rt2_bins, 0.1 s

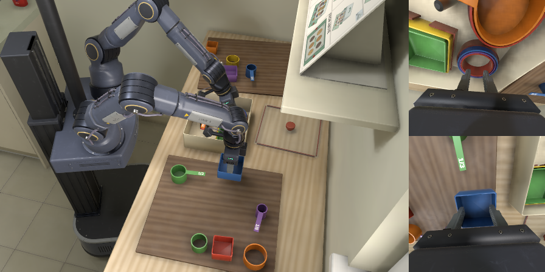R 520 -332 100, 0 0 -100, 29 96 0, 58. L 581 -39 67, 42 -3 -91, 6 100 -1, 29. Base. Camera 350 -1082 1143, 6 65 -76, 100 -10 0

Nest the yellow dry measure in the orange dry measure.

0 128 132 135 128 128 128 113 128 132 142 128 132 127 189 128 128 128
